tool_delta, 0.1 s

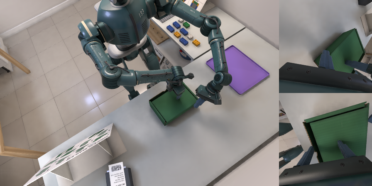R 75 871 421, -3 100 5, 52 6 -85, 78. L 192 881 332, -49 82 -30, -86 -40 31, 0. Base. Camera 1765, -13 89 44, 99 14 0

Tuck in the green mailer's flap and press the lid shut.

R499500501500500501490 L500500501 B500500500
